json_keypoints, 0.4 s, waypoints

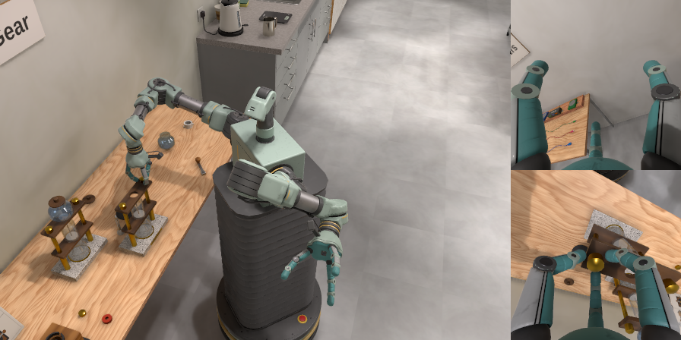R 449 -274 271, -1 0 -100, 80 60 0, 34, tips 0 -25 147, 21 12 146, -22 12 147. L 202 626 545, 69 72 -7, 72 -69 0, 142, tips 0 82 147, 71 -41 147, -71 -41 147. Base. Camera 619 1147 1500, -33 -68 -66, -90 44 -1
{"right": {"points": [449.3, -274.2, 391.3, 427.0, -290.2, 271.4, 470.3, -257.5, 271.2], "thumb": [0.0, -25.4, 146.5], "index": [21.5, 12.3, 146.2], "middle": [-22.1, 12.3, 146.7]}, "left": {"points": [118.9, 539.2, 553.6, 260.1, 569.8, 544.5, 142.9, 681.7, 544.9], "thumb": [0.0, 82.0, 146.6], "index": [71.1, -41.0, 146.5], "middle": [-71.1, -41.1, 146.5]}, "base": [0.0, 0.0, 0.000]}

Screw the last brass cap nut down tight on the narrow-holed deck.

{"right": {"points": [449.6, -274.7, 391.2, 450.7, -300.9, 271.0, 446.8, -247.1, 271.4], "thumb": [0.0, -25.5, 146.5], "index": [21.6, 12.3, 146.1], "middle": [-22.1, 12.4, 146.7]}, "left": {"points": [118.9, 539.1, 553.7, 260.2, 569.8, 544.5, 142.9, 681.7, 544.9]}, "base": [0.0, 0.1, 0.000]}
